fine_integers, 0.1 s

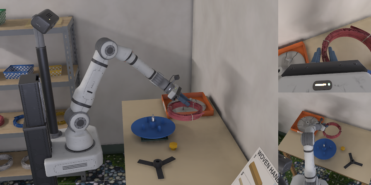R 692 34 152, 71 -38 -60, -48 -88 -1, 26. Base. Camera 45 -1660 1002, 19 90 -40, 97 -23 -4
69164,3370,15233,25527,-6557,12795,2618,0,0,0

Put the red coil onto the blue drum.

64007,4544,17010,25507,-6554,12731,24,0,1,0
